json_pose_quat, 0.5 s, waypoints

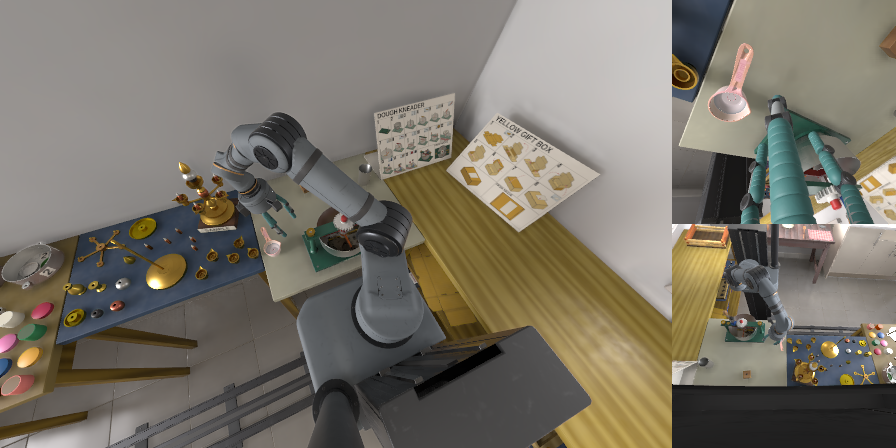R 491 158 112, -12 -27 -95, 97 -24 -5, 78. Base. Head -22 58. Camera 4 143 822, 49 -20 -85, -37 -93 0
{"arm": {"position": [0.491, 0.158, 0.112], "rotation": [0.071, 0.775, 0.613, -0.133], "gripper": 0.078}, "base": [0.000, 0.000, 0.000], "head": [-0.383, 1.011]}

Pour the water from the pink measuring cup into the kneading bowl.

{"arm": {"position": [0.463, 0.233, 0.115], "rotation": [-0.034, 0.763, 0.636, -0.107]}, "head": [-0.381, 1.008]}
